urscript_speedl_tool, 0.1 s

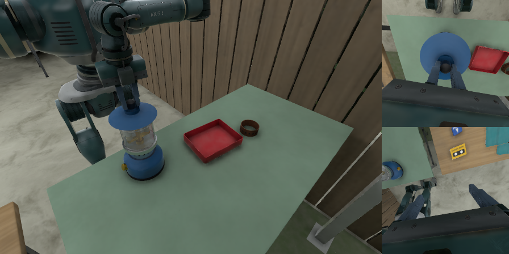R -552 116 229, 0 100 0, -76 0 -66, 110. L -171 288 446, 0 100 0, 86 0 51, 25. Base. Camera 570, 0 65 76, 100 0 0

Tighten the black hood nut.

speedl(in_tool([0.000, 0.000, 0.000, 0.00, 0.00, 0.00]), a=5) # right
rq_move(0) # right
speedl(in_tool([-0.003, -0.005, 0.001, -0.01, -0.01, 1.39]), a=5) # left
rq_move(211) # left
set_base([0.000, 0.000, 0.00])
